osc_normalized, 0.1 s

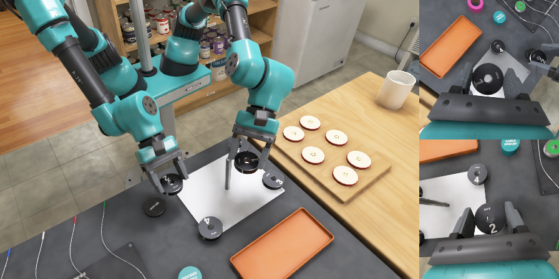R 672 -336 82, 69 -5 -72, -6 -100 0, 59. L 783 -192 156, 30 -62 -72, -90 -44 0, 59. Camera 1078 -550 676, -54 45 -71, 64 77 0

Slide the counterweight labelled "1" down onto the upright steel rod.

[0.000, 0.000, 0.000, 0.000, 0.000, 0.000, 0.00, -0.081, -0.020, -0.006, 0.000, -0.001, 0.011, 0.00]
